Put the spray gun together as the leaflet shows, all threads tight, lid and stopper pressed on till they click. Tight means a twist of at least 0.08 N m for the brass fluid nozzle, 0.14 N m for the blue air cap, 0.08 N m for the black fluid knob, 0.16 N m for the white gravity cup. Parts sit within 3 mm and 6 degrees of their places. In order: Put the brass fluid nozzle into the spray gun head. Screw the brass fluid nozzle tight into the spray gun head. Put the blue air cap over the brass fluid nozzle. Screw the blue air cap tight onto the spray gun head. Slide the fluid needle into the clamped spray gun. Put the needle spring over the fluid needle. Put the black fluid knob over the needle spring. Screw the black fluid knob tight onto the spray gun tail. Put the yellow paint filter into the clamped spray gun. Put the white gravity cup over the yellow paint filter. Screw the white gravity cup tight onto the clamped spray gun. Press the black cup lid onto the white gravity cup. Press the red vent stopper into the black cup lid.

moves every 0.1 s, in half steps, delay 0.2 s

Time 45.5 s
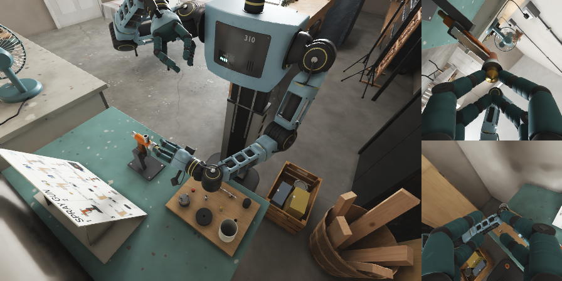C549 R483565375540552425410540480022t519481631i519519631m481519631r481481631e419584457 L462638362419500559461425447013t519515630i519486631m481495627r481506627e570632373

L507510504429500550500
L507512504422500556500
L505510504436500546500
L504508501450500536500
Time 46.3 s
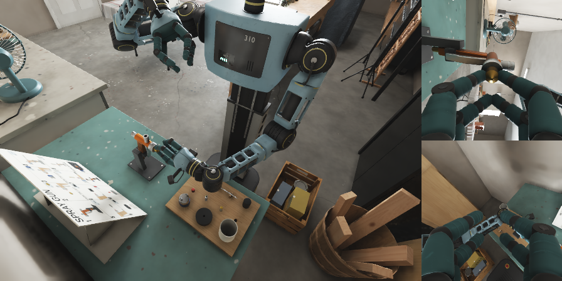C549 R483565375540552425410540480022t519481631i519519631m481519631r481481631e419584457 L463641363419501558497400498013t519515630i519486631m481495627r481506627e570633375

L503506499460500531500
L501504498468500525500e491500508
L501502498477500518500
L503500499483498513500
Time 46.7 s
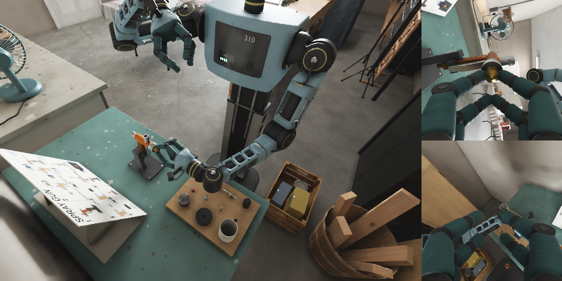C549 R483565375540552425410540480022t519481631i519519631m481519631r481481631e419584457 L463642363419501558515404522013t519515630i519486631m481495627r481506627e570633375

L504498501506500496500t499484493i500527486
hold
hold
hold
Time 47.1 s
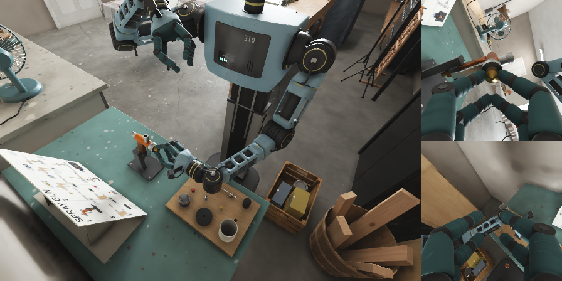C549 R483565375540552425410540480022t519481631i519519631m481519631r481481631e419584457 L463643363419501558519405527013t519515630i519486631m481495627r481506627e569633376

hold
Lt500492497i500514494m500508496r500491496
Lt501500500i500500501m500501500r500501500
Lt500502500i500498500m500498500r500502500
Lt500504500i500496500m500496500r500504500
Lt499510500i500490499m500486501r500513501
Lt499515500i500485499m500481502r500519502
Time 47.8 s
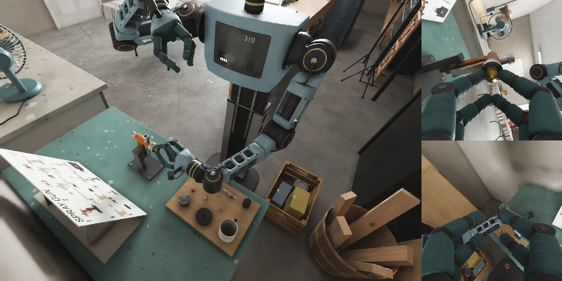C549 R484565375540552425410540480022t519481631i519519631m481519631r481481631e419584457 L463642363419501558517405525017t520517631i519484631m481493628r481508628e569633376

Lt499510501i500488500m500482503r500518503
Li500493500m500487502r500512502
Lr500507501
hold
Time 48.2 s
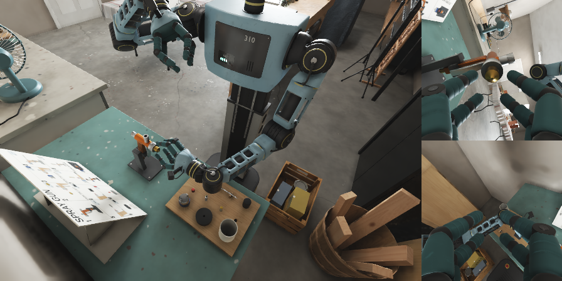C549 R483565375540552425410540480022t519481631i519519631m481519631r481481631e419584457 L463643363419501558517405525043t518530631i519471631m481476630r481525630e569633376

L510498495
L526498485m500499500
L539502471492500497500m500499500
L547508461475502494500
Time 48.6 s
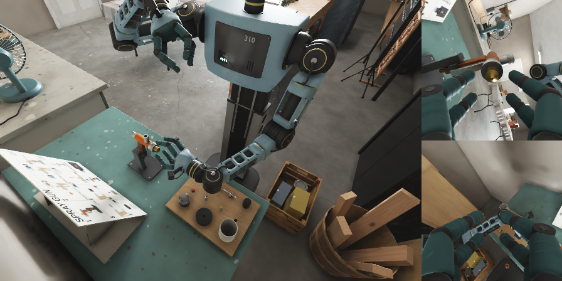C549 R483565375540552425410540480022t519481631i519519631m481519631r481481631e419584457 L464642362419501558517405525044t518530631i519470631m481471631r481529631e570633375

L544514458455504489500
L534518461440508484500
L525522464432510482500
L520524466429514478500
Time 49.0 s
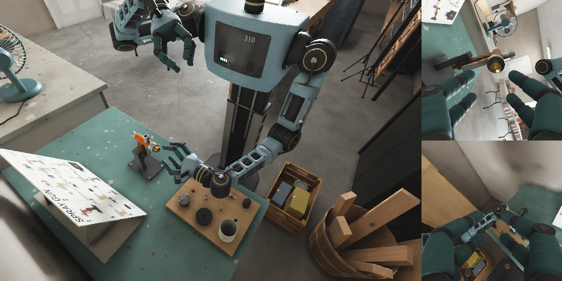C549 R484565375540552425410540480022t519481631i519519631m481519631r481481631e419584457 L471645355420518558512412545044t518530631i519470631m481470631r481530631e576632370

L518524466429520478500
L517524468430524477500
L517522468430528475500
L517524468433530473500
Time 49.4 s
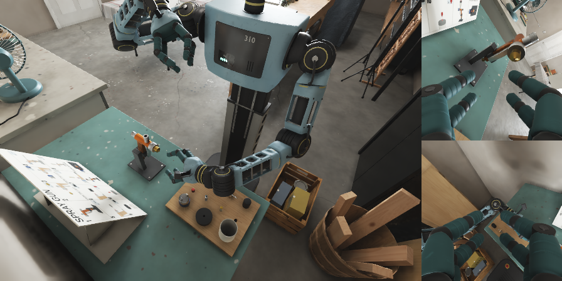C549 R484565375540552425410540480022t519481631i519519631m481519631r481481631e419584457 L474650350429548552509433574044t518530631i519470631m481470631r481530631e579628360

L515524467436534470500e473464455
L515524467439536469500e465464459
L515524469442540466500e458462463
L516526470444542465500
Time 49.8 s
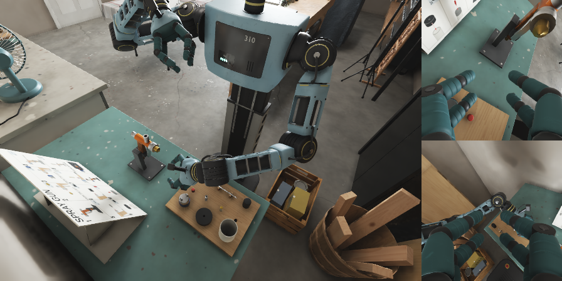C549 R484565375540552425410540480022t519481631i519519631m481519631r481481631e419584457 L477655344448576538517465592044t518530631i519470631m481470631r481530631e575622351

L516526470447544463500
L517526468450546460500
L515526469456544460500
L513528473464542463500
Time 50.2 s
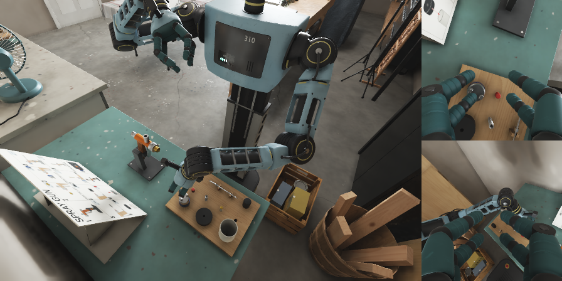C549 R484565375540552425410540480022t519481631i519519631m481519631r481481631e419584457 L481661337478596517540493592044t518530631i519470631m481470631r481530631e567615346

L511532480472532470500
L508536488484520480500
L506532496
L504520499
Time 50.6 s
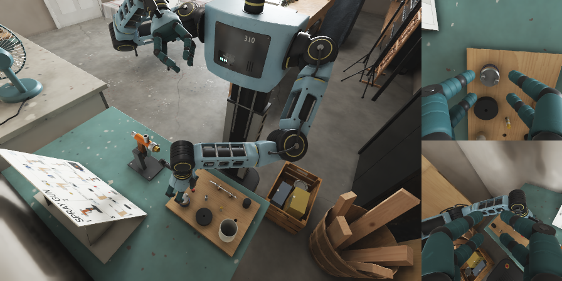C549 R483565375540552425410540480022t519481631i519519631m481519631r481481631e419584457 L483667332499600502557499582044t518530631i519470631m481470631r481530631e559610345

L502508501
hold
hold
hold
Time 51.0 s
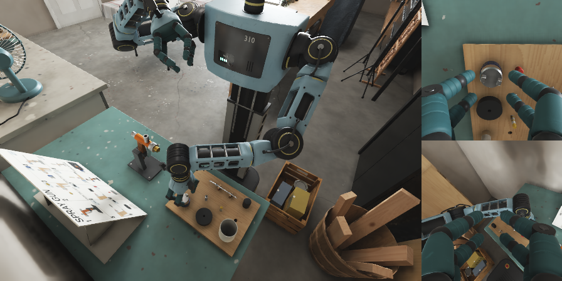C549 R484565375540552425410540480022t519481631i519519631m481519631r481481631e419584457 L483670332501600501558499581044t518530631i519470631m481470631r481530631e558610345

L502514501
L502528501497500501500
L502536501
L502536501
L504534501e493512515
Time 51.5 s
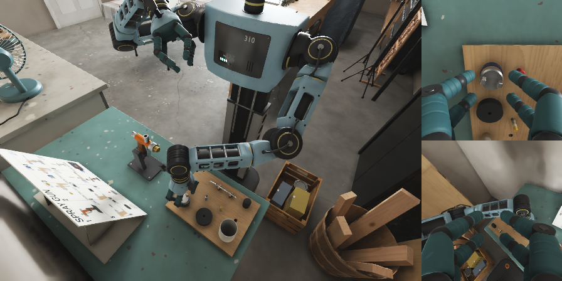C549 R484565375540552425410540480022t519481631i519519631m481519631r481481631e419584457 L483673332500600500558500581044t518530631i519470631m481470631r481530631e558611346

L502532501
L504530501
L504528501
hold
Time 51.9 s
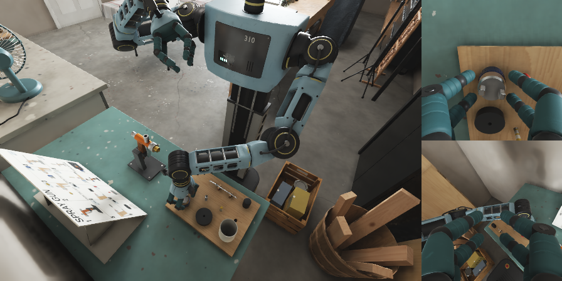C549 R484565375540552425410540480022t519481631i519519631m481519631r481481631e419584457 L483680332500600500558500581044t518530631i519470631m481470631r481530631e557613348

L502508501
hold
hold
hold
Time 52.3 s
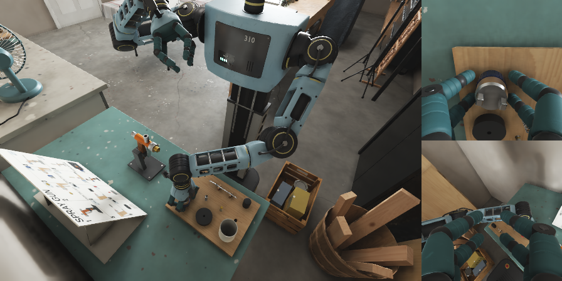C549 R484565375540552425410540480022t519481631i519519631m481519631r481481631e419584457 L483682332500600500558500581044t518530631i519470631m481470631r481530631e556613349

Lt500493499i500506500m500506500r500494500
Lt500487499i500512500m500512500r500488500
Lt500488500
Lt500489500i500512500m500512500r500488500
Lt500499499i500503499m500503499r500497499
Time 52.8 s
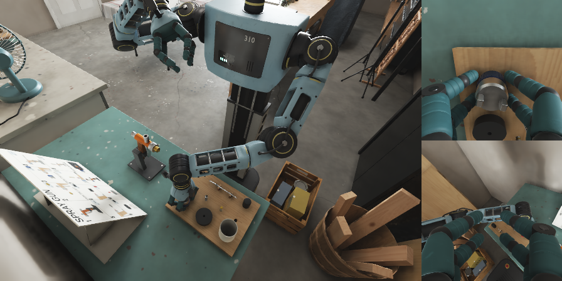C549 R484565375540552425410540480022t519481631i519519631m481519631r481481631e419584457 L483682332500600500558500581025t518520631i519478631m481479631r481521631e556613349

Lt500495497i500509496m500510496r500490496
Lt500490495i500516493m500518492r500484493
Lt500489496i500517493m500519493r500482493
L501494503m500517493
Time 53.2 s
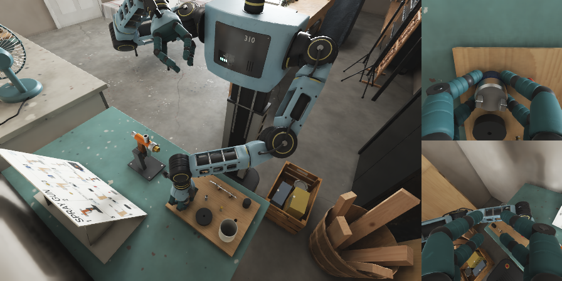C549 R483565375540552425410540480022t519481631i519519631m481519631r481481631e419584457 L483682332500600500558500581021t519518630i519481630m481481630r481519630e556613349

L501480503m500516494
L502464501501498503500r500484494
L501454503506496506500
L500450506510494514500
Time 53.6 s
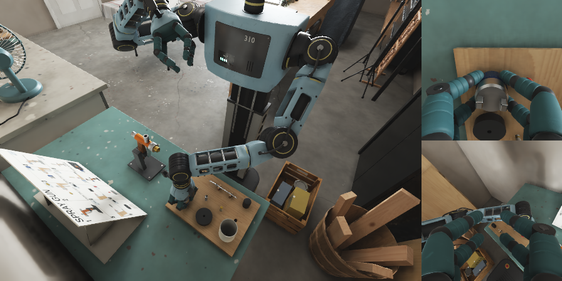C549 R483565375540552425410540480022t519481631i519519631m481519631r481481631e419584457 L482680332499600500558501581020t519518630i519482630m481482630r481518630e557613348

L495452515520490523500
L494456519525486532500
L491458522534484539500e549524504
L488458523537484542500
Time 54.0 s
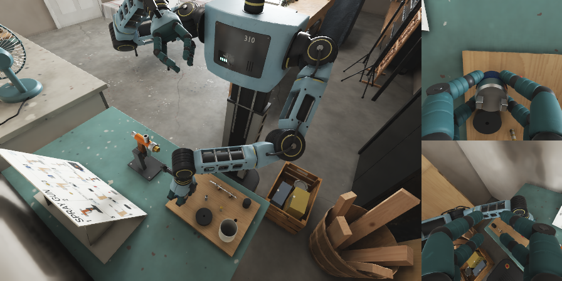C549 R483565375540552425410540480022t519481631i519519631m481519631r481481631e419584458 L481671334487599509553499585020t519518630i519482630m481482630r481518630e563613346

L487458525540482545500
L487458525542482544500
L487458527545482542500
L485458527545484542500
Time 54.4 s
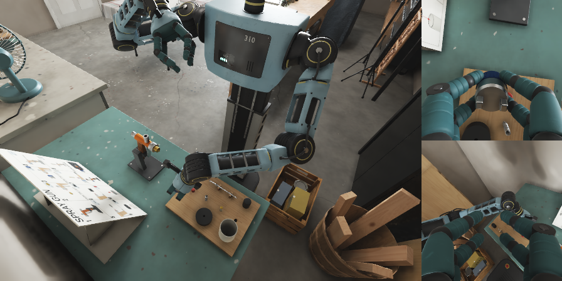C549 R484565375540552425410540480022t519481631i519519631m481519631r481481631e419584458 L478664339461588528545492589020t519517630i519482630m481482630r481518630e572618348

L485458527545484542500
L487460527546486540500
L487460527547488541500e511532542
L485460527550488540500
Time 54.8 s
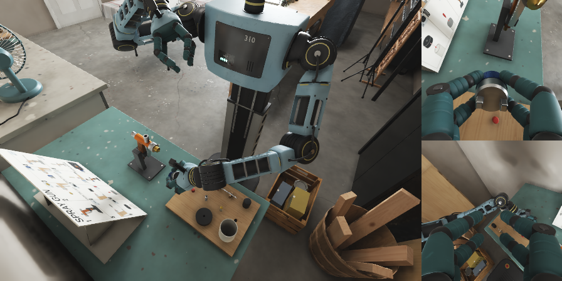C549 R484565375540552425410540480022t519481631i519519631m481519631r481481631e419584458 L475656344439566544540479589020t519517630i519482630m481482630r481518630e578623352

L485460527550490540500
L484460528551492538500
L484462528549494537500
L482464528547494535500
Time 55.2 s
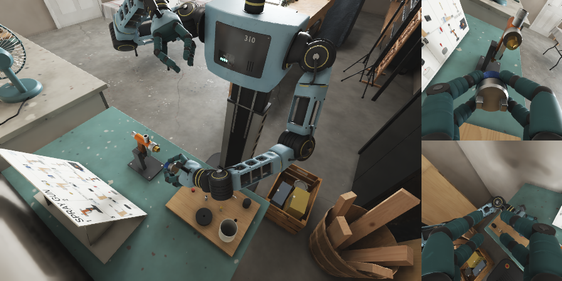C549 R484565375540552425410540480022t519481631i519519631m481519631r481481631e419584457 L471648349424535555542463583020t519517630i519482630m481482630r481518630e578628360

L480468527540496530500
L476474528532498523500
L473484529520500515500
L472492527
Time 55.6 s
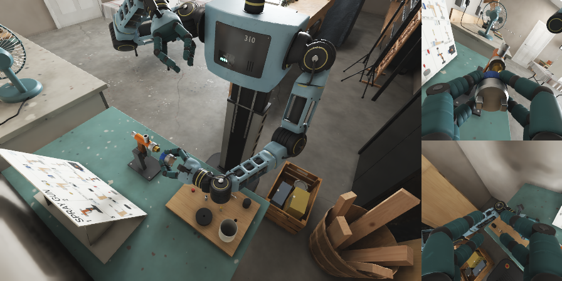C549 R484565375540552425410540480022t519481631i519519631m481519631r481481631e419584457 L468642353419506558548451573020t519517630i519482630m481482630r481518630e574631366

L481496519505500504500
hold
hold
hold
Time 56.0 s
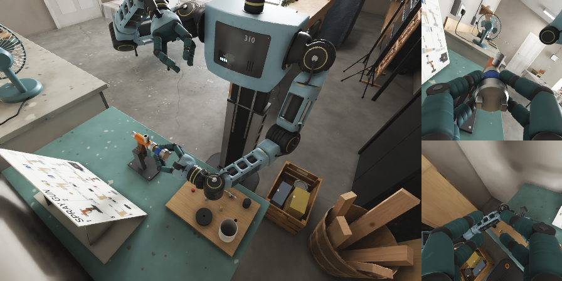C549 R483565375540552425410540480022t519481631i519519631m481519631r481481631e419584457 L464641357419500558550449570020t519517630i519482630m481482630r481518630e571631368

L501500503498500499500
L498500506499500497500
L496498507
L492498510
L491498509i501515495m501516494r501484494
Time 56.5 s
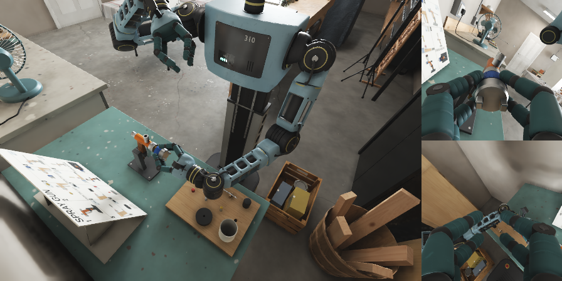C549 R484565375540552425410540480022t519481631i519519631m481519631r481481631e419584457 L463641357419501558550449570020t519517630i519482630m481482630r481518630e571631368

L491498509
Li501515495m501516494r501484494
L499498504i501515495m501516494r501484494
Li501515495m501516494r501484494
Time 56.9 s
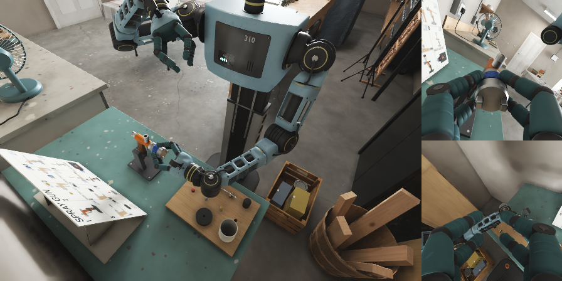C549 R483565375540552425410540480022t519481631i519519631m481519631r481481631e419584457 L461641359419501558550449570020t519517630i519482630m481482630r481518630e569631369

Li501515495m501516494r501484494
Li501515495m501516494r501484494
Li501515495m501516494r501484494
Li501515495m501517494r501484494
L502500501i501515494m501517493r501484493
L501500503i501515494m501516493r501484493
L499498504i501515494m501516493r501484493
L499498504i501515494m501516493r501485494
L499498504i501515494m501516494r501485494
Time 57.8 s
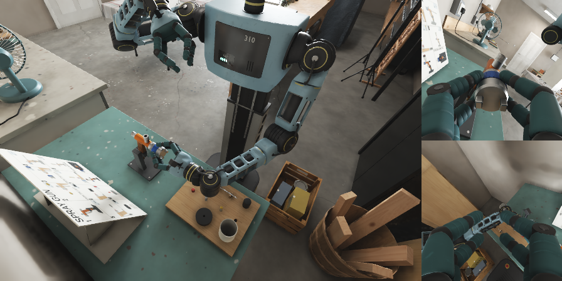C549 R484565375540552425410540480022t519481631i519519631m481519631r481481631e419584457 L461641359419501558550449570020t519517630i519482630m481482630r481518630e569631369

L496498505i502515494m502516494r502485494
L496498505i502515494m502516494r502485494
L496498507i502515494m502516494r502485494
L496498507i502515494m502516494r502485494
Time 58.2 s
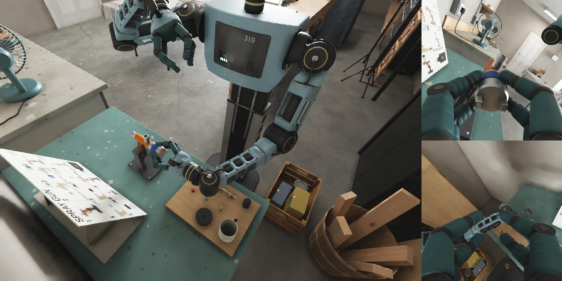C549 R484565375540552425410540480022t519481631i519519631m481519631r481481631e419584457 L460641360419501558550449570020t519517630i519482630m481482630r481518630e568631369

Li502515494m502516494r502485494
Li502515495m502516494r502485494
Li502515495m502516494r502485494
Li502515495m502516494r502485494
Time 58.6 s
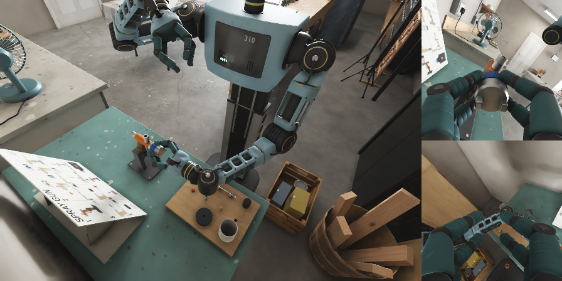C549 R484565375540552425410540480022t519481631i519519631m481519631r481481631e419584457 L459641360419501558549449570020t519517630i519482630m481482630r481518630e568631369

Lt499491497i502515494m502516494r502485494
Lt499493498i501511496m501512496r501488496
Lt500498499i500504499m500504499r500496499
Lt500501500i500499500m500499500r500501500
Lt500503500i500497500m500497500r500503500
Lt500505500i500495500m500495500r500505500
Lt500508500i500493500m500492500r500508500
Lt500507501i500492501r500509501
Li500495501m500496501r500505501
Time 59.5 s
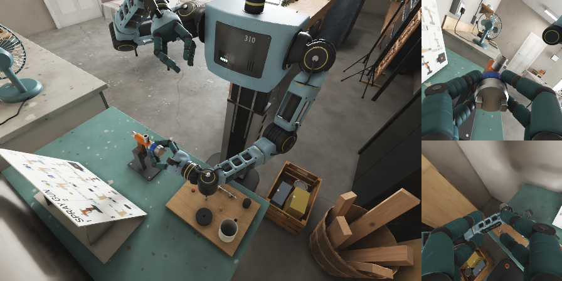C549 R484565375540552425410540480022t519481631i519519631m481519631r481481631e419584458 L459641360419501558550449570028t519522630i519477630m481478630r481522630e568631369

L503500499506500496500i500498501
L503500499539500473500
L504500499577500446500i500501500e499498497
L504498501602500427500
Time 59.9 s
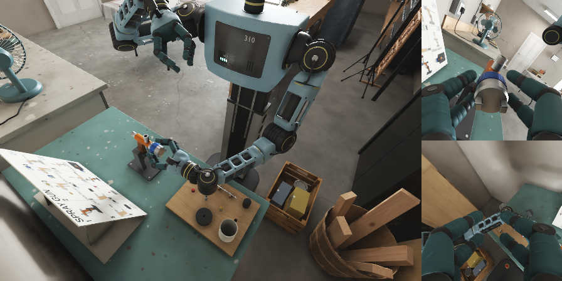C549 R484565375540552425410540480022t519481631i519519631m481519631r481481631e419584458 L459641360419501558549446569039t519527631i519472631m481472631r481528631e568631369

L504498501613500420500
L504498501616500417500
L504500499616500417500
L504500499616500417500
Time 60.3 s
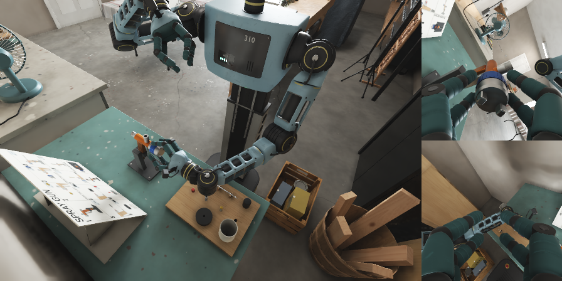C549 R483565375540552425410540480022t519481631i519519631m481519631r481481631e419584458 L459641360419501559515404522039t519527631i519472631m481472631r481528631e568630368

L503498499615498416500e503498492
L502498501615500416500
L504498499616500417500
L504498499616500417500
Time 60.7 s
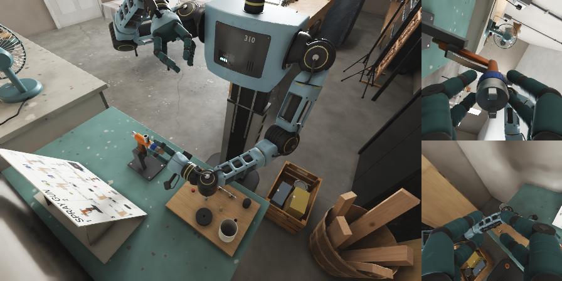C549 R484565375540552425410540480022t519481631i519519631m481519631r481481631e419584458 L459641360419500559466418454039t519527631i519472631m481472631r481528631e569630366

L504498499616500417500
L504498501615500416500
L504500501615500416500
L503498499615500416500
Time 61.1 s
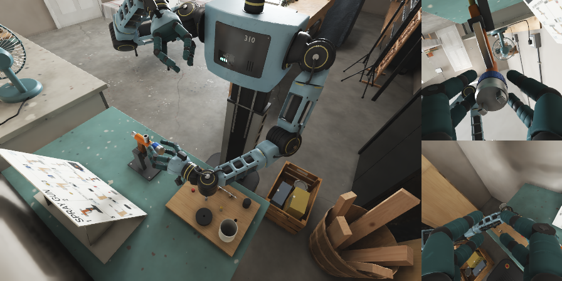C549 R484565375540552425410540480022t519481631i519519631m481519631r481481631e419584457 L459641360419500559442491419039t519527631i519472631m481472631r481528631e571629363

L502498501616500417500e502494488
L502500501616500417500
L504498501616500418500
L504498501616500418500
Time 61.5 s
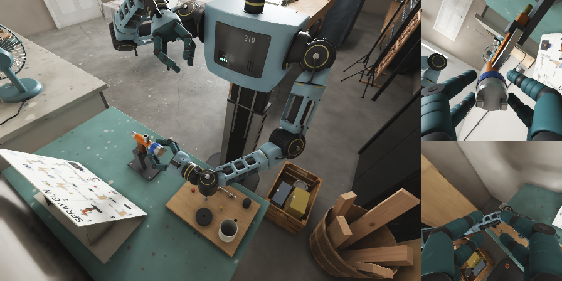C549 R484565375540552425410540480022t519481631i519519631m481519631r481481631e419584457 L459641360419500558459570442039t519527631i519472631m481472631r481528631e572628361

L504498501616500418500
L502500501616500417500
L502500501611500421500
L502500501577502446500
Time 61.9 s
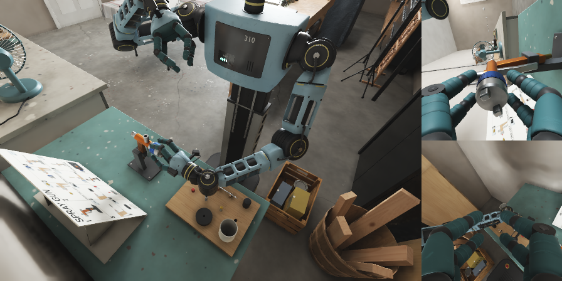C549 R484565375540552425410540480022t519481631i519519631m481519631r481481631e419584457 L459641360419500558504600506039t519527631i519472631m481472631r481528631e574626357

L502498501539500473500
hold
L504498501503500499500
hold
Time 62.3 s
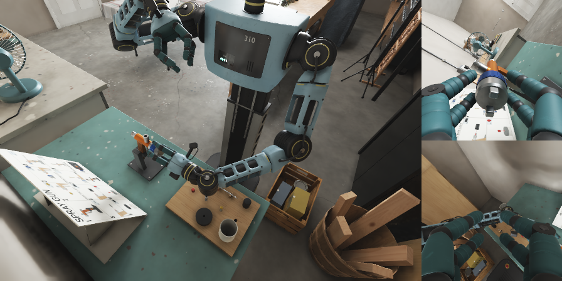C549 R484565375540552425410540480022t519481631i519519631m481519631r481481631e419584457 L459641360419500558533583546039t519527631i519472631m481472631r481528631e574624355

hold
Lt500494500i500506500m500507500r500494500
Lt500488500i500512500m500513500r500488500
Lt500488500i500512500m500513500r500488500
Lt500499500i500503499m500503499r500497499
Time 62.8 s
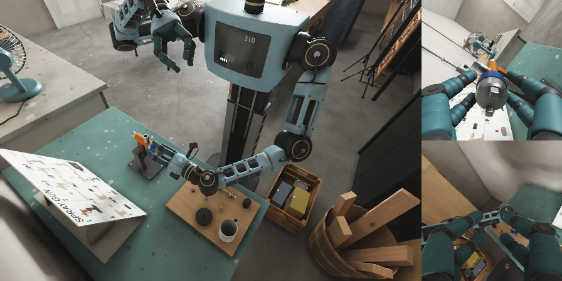C549 R484565375540552425410540480022t519481631i519519631m481519631r481481631e419584457 L459641360419500558533582546034t519525631i519475631m481475631r481526631e574625355

Lt499497498i500508497m500508497r500493497
Lt499492496i500515494m500515493r500485494
L502500501494500504500t500488495i500519492m500519492r500481492
L502500501461500527500r500482493
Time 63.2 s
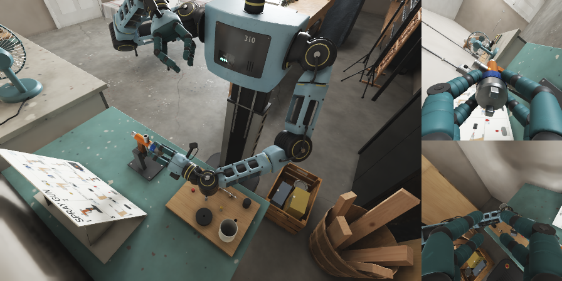C549 R483565375540552425410540480022t519481631i519519631m481519631r481481631e419584457 L459641360419500558533582546022t519519630i519481631m481481631r481520631e574625355

L504500501425500553500
L504498501401500570500t499491497r500484494e492512523
L504498501392500578500
L504498501389500579500
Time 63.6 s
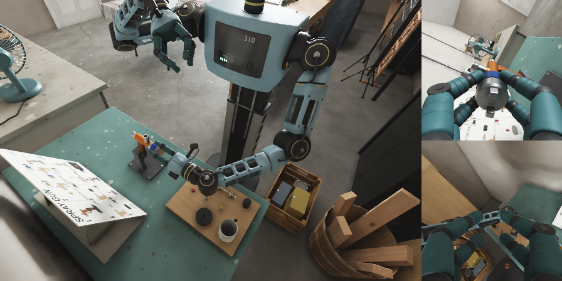C549 R483565375540552425410540480022t519481631i519519631m481519631r481481631e419584457 L459641360419500558515596521020t519518630i519482630m481482630r481518630e573626357

L504500501389500581500
L504500501389500581500
L504500501389500581500
L504498501389500579500
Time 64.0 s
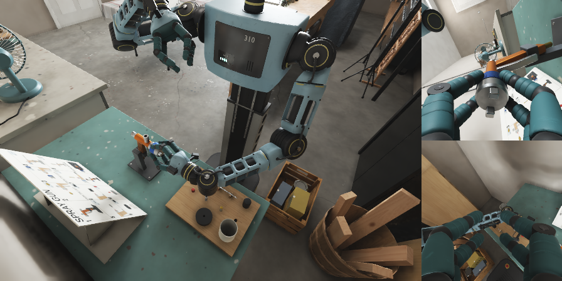C549 R483565375540552425410540480022t519481631i519519631m481519631r481481631e419584458 L459641360419500559464579450019t519518630i519482630m481482630r481518630e572627361

L504498501389498579500
L504498501389498581500
L504500501389500581500
L504498501387500580500e490506518
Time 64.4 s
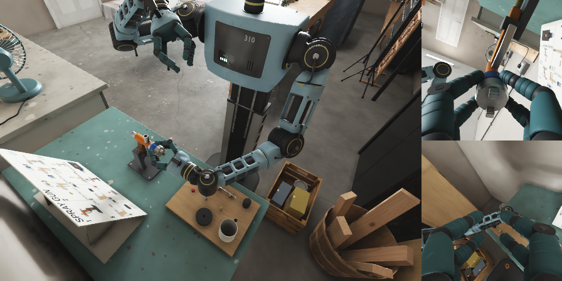C549 R483565375540552425410540480022t519481631i519519631m481519631r481481631e419584458 L459641360419500558443518420019t519518630i519482630m481482630r481518630e571629363

L504498501389500581500
L504498501389498581500
L504498501389500581500
L504498501389500581500
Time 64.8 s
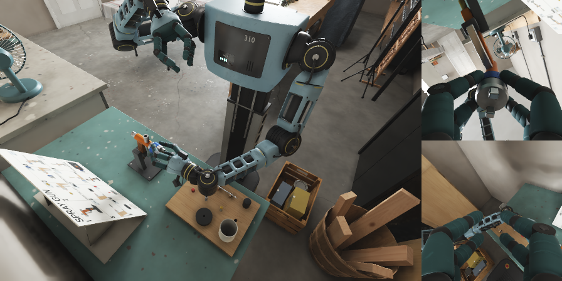C549 R483565375540552425410540480022t519481631i519519631m481519631r481481631e419584458 L459641360419500559453439436019t519518630i519482630m481482630r481518630e570630366

L504498501389500581500
L504498501389500581500
L504498501389498581500
L504498501389498581500
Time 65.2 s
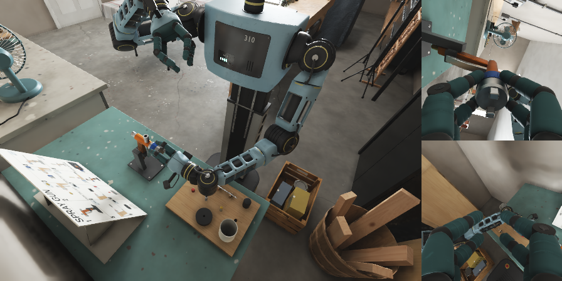C549 R483565375540552425410540480022t519481631i519519631m481519631r481481631e419584458 L459641360419500558501400502019t519518630i519482630m481482630r481518630e569630368

L504498501389500579500e491504514
L504498501389500579500
L504498501394500576500
L504498501425500553500
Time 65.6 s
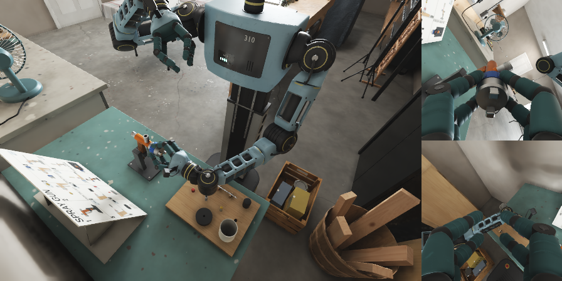C549 R483565375540552425410540480022t519481631i519519631m481519631r481481631e419584458 L459641360418500558539427556019t519518630i519482630m481482630r481518630e568631370

L504498501461500527500
hold
hold
hold
